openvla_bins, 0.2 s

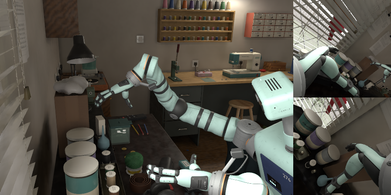R -120 38 977, -26 89 37, -88 -7 -47, 81, tips 13 -27 93, 18 105 94, 3 106 95. L 63 164 677, -45 -27 85, 89 -12 43, 81, tips 13 27 93, 18 -106 93, 3 -106 95. Camera 539, 2 -96 -29

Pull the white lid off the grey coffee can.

99 144 117 154 120 124 255 128 128 128 128 128 128 128 128 128 128 128 128 128 128 128 255 128 128 128 128 128 128 128 128 128
